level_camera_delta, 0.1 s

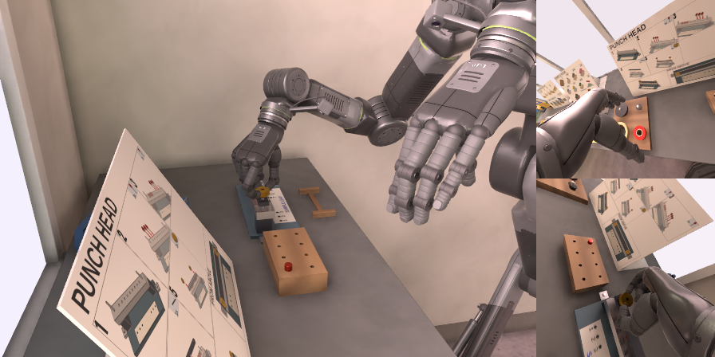R -17 378 795, 0 100 0, -59 0 -81, 13, tips 16 27 106, 17 65 108, 7 45 63, -10 43 56, -22 42 51. L 176 204 438, 0 100 0, 82 0 58, 96, tips 15 12 123, 21 -106 124, 4 -106 125, -13 -107 122, -28 -104 102. Base. Camera 462, -1 40 92, 100 1 0

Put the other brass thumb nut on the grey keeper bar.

R500506500500500500487t499502498i501494497m500500499r500500500l501499501 L500500500 B500500500
